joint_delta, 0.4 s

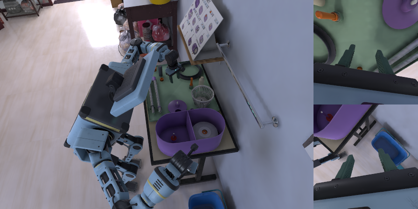R joints 117 56 -58 103 101 -96 -21, 524 -257 967, 12 35 -93, 95 -32 0, 60. L joints 116 90 -75 124 90 -92 -10, 402 438 862, 9 1 -100, -70 -71 -7, 52. Torso joints 298. Base. Camera 511 -683 1959, -15 62 -77, 99 14 -7

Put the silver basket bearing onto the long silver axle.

R502500500500501498501500 L513596421409494550325500 T499 B500500500
